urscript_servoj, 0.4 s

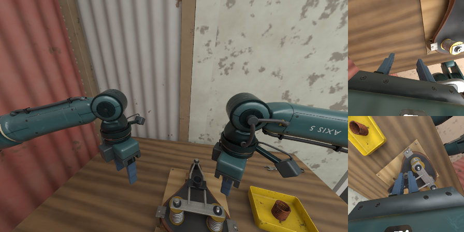R joints 104 31 -84 116 -74 97 -158, 356 -78 178, 1 -1 -100, -90 43 -1, 12. L joints 100 56 -79 124 105 -102 -138, 353 204 176, 1 0 -100, -49 -87 0, 60. Torso joints 325. Base. Camera 120 17 469, 90 17 -40, 18 -98 0
servoj([1.8078, 0.5457, -1.4649, 2.0309, -1.2990, 1.6878, -2.7585]) # right
rq_move(227) # right
servoj([1.7403, 0.9715, -1.3859, 2.1719, 1.8331, -1.7785, -2.4126]) # left
rq_move(115) # left
set_torso([0.325])
set_base([0.000, 0.000, 0.0000])

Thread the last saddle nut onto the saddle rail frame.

servoj([1.7737, 0.4866, -1.4591, 2.1184, -1.3151, 1.6530, -2.7760]) # right
rq_move(255) # right
servoj([1.7393, 0.9726, -1.3866, 2.1730, 1.8317, -1.7776, -2.4128]) # left
